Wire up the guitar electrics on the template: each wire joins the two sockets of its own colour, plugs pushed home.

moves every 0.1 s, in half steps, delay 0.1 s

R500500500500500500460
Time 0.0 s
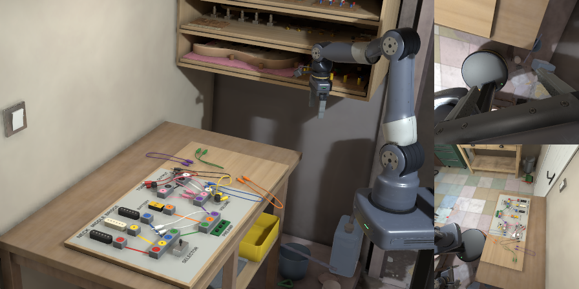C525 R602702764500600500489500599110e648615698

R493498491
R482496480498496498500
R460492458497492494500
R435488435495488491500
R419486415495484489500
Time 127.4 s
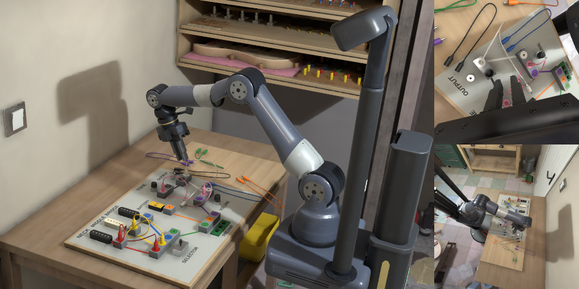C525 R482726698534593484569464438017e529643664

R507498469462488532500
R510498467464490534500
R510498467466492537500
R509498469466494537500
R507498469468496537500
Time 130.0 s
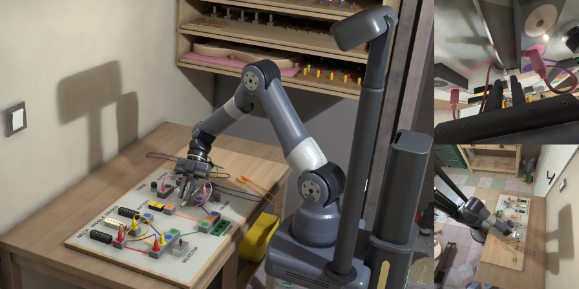C525 R484748669475575438593500463017e539638670

R499516492
R500516500
R502514500
R502508500
hold
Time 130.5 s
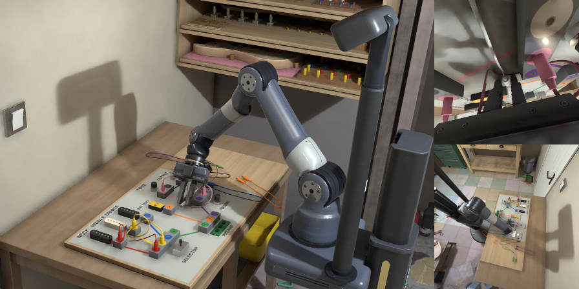C525 R483751667478576439593499464017e537639669

R500500500500500502483
hold
R502500498
hold
hold
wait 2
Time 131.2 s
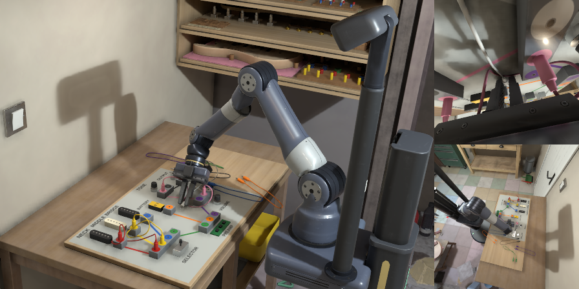C525 R483752667477576439593499464011e537639670

hold
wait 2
R500480500
R500458500
R502440498
R502428498
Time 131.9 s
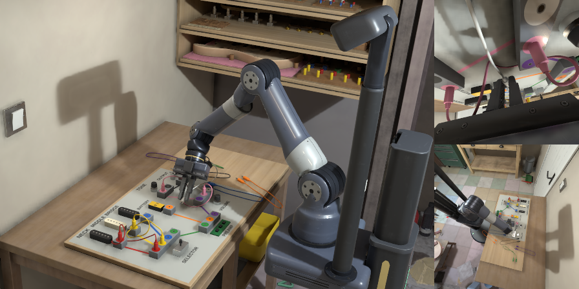C525 R483746668477576439593500464010e539637668

R500410498502498502500
R500398498502496504500
R497406494502492514500
R493432487507486527500
R490462481512478539500
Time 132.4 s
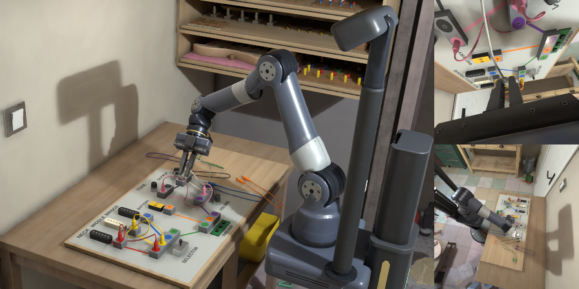C525 R482722666473576440595508468010e549627659

R488488479517474546500
R486502476521472548500
R486508476523472547500
R486508476527472545500
R486508476530472543500
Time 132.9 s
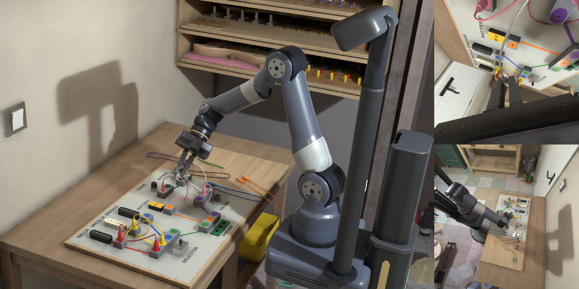C525 R479720660456571445586551498010e554622653

R486506476532472542500
R486506476536472540500
R486508476538472538500
R486508476539472534500
R486508476541470533500
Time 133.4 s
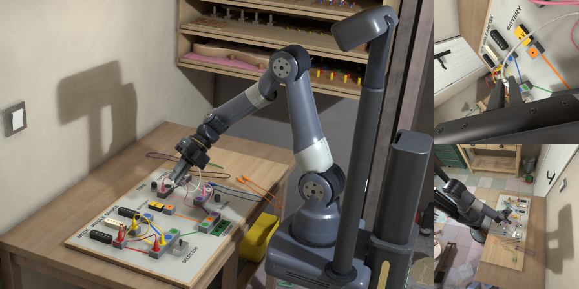C525 R474722654443569455557572539010e556620648

R486506476543470531500
R488506477545470529500
R488506477547470527500
R486508476548468525500
R486508476548468523500
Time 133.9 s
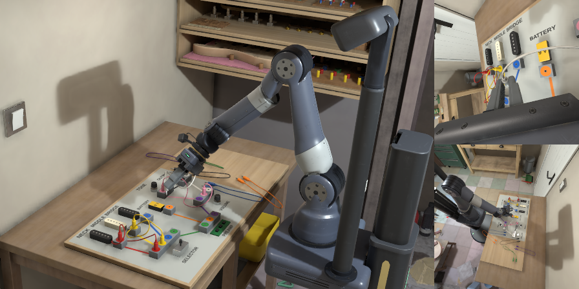C525 R471725647436569467521557579010e557619643

R486508476548468521500
R490506479548466517500
R494504485549466515500
R502502498545470513500
R524498525535476510500
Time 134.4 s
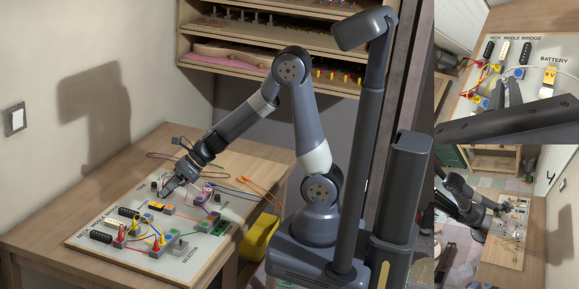C525 R468727642432570478486516598010e557618638

R543490551521484506500
R558484575510492505500
R569482590
R572482594
R573480592500502500500
